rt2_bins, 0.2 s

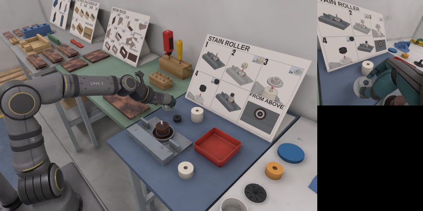R 569 14 86, 48 29 -82, 52 -85 0, 13, tips 13 21 104, 13 56 106, 6 37 53. Base. Camera 119 -555 630, 46 65 -60, 77 -63 -9

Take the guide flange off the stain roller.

0 152 142 110 128 128 133 255 128 128 128 128 128 128 128 128 128 128 128 128
